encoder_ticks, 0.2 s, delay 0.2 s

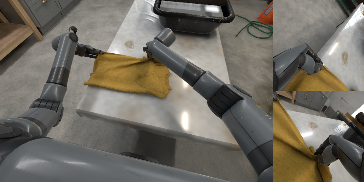R joints 59 14 -56 61 38 -55 32, 712 57 751, 1 1 -100, 90 43 2, 0, tips 14 38 123, 24 50 125, 6 53 126, -13 48 121. L joints 25 30 10 74 56 -72 68, 680 361 757, 28 -87 -40, -57 -49 66, 0, tips 16 -37 124, 24 -49 124, 6 -49 125, -13 -47 121. Torso joints 536. Base. Head 12 57. Camera 119 15 1278, 53 11 -84, 21 -98 0
2725,2202,1416,2740,2475,1427,2407,0,14,38,123,24,50,125,6,53,126,-13,48,121,2329,2388,2158,2888,2683,1231,2827,0,16,-37,124,24,-49,124,6,-49,125,-13,-47,121,536,0,0,2048,2186,2697

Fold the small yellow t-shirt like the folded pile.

2728,2199,1417,2729,2488,1433,2391,0,23,76,103,22,27,112,6,38,118,-12,48,121,2333,2390,2154,2886,2676,1225,2839,0,22,-75,103,22,-26,113,6,-36,118,-13,-48,121,536,0,0,2048,2185,2696
